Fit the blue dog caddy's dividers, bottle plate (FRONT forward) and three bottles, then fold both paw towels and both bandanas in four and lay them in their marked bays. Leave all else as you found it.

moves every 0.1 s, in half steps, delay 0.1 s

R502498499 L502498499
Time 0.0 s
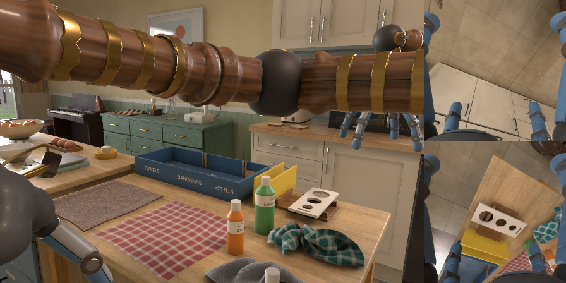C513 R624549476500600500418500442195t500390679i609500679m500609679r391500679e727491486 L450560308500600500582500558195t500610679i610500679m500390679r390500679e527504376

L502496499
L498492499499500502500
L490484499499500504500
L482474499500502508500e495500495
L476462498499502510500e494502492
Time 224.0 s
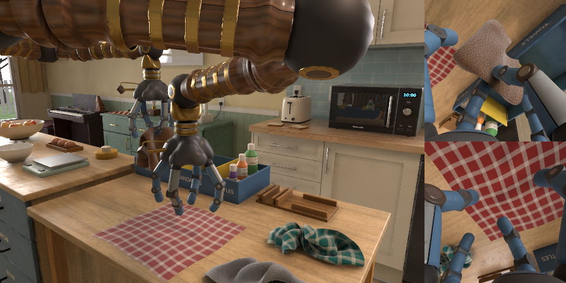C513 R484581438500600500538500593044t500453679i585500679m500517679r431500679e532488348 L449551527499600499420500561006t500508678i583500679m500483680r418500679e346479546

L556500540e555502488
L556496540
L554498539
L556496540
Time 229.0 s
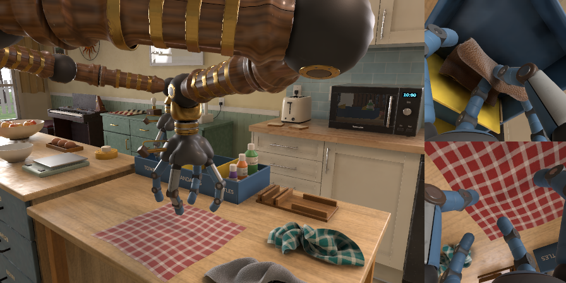C513 R484581438500600500538500593044t500453679i585500679m500517679r431500679e532487348 L458587575500600500420500561005t500508678i583500679m500483680r418500679e360497541

L481514509
L480514511
L482516512
L483516510
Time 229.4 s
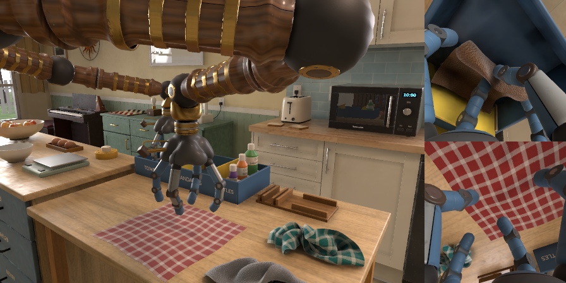C513 R484581438500600500538500593044t500453679i585500679m500517679r431500679e532487348 L454591578500600500420500561005t500508678i583500679m500483680r418500679e358499541

L483516510e505508497
L483514510e502502499
L483514510
L485514509
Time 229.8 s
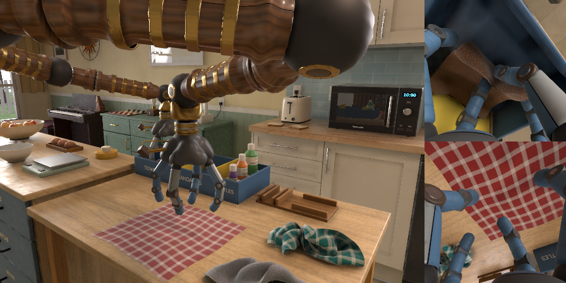C513 R484581438500600500538500593044t500453679i585500679m500517679r431500679e532487348 L451594580500600500420500561005t500508678i583500679m500483680r418500679e356500541

L488512507
L491510504
L491506502
hold
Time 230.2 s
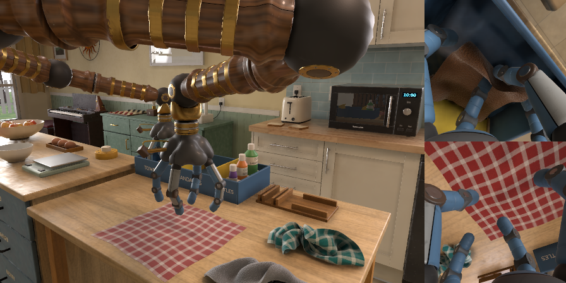C513 R484581438500600500538500593044t500453679i585500679m500517679r431500679e532487348 L449597581500600500420500561005t500509678i583500679m500484680r418500679e355502541

hold
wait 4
Lt500509500m500497500
hold
Lt500509500
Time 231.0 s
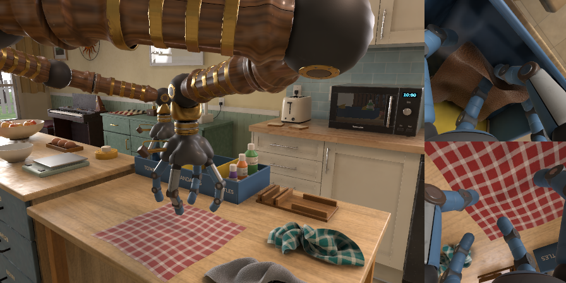C513 R484581438500600500538500593044t500453679i585500679m500517679r431500679e532487348 L449597582500600500420500561013t500515678i583500679m500483679r418500679e355502541

Lt500510501
hold
hold
Lt500507501
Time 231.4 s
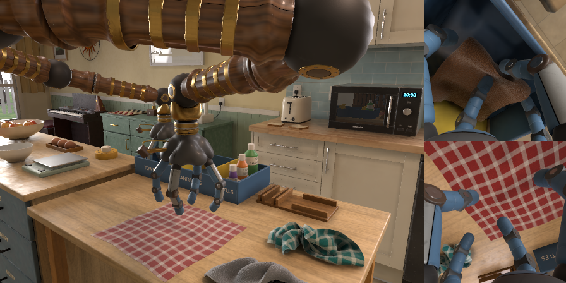C513 R484581438500600500538500593044t500453679i585500679m500517679r431500679e532487348 L449597581500600500420500561022t500523678i583500679m500482679r418500679e355502541

Lt500507502
Lt500507502
hold
Lt500503502
Lt500500501
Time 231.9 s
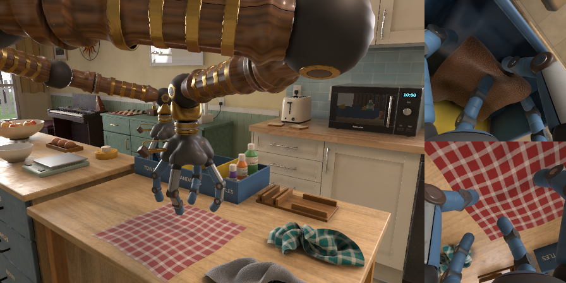C513 R484581438500600500538500593044t500453679i585500679m500517679r431500679e532487348 L449597581499600500420499561027t500528680i583500679m500482679r418500679e355502541

Lt500496500
L496498501t500493498
L496496501t500492497
L496494501t500497498
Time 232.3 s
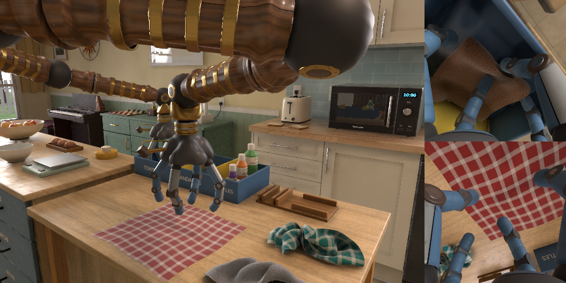C513 R484581438500600500538500593044t500453679i585500679m500517679r431500679e532487348 L448597582500600500420499561022t500522679i583500679m500481679r418500679e355502541

L496490501t500502500
L494486500t500504501
L493484502
L493484504
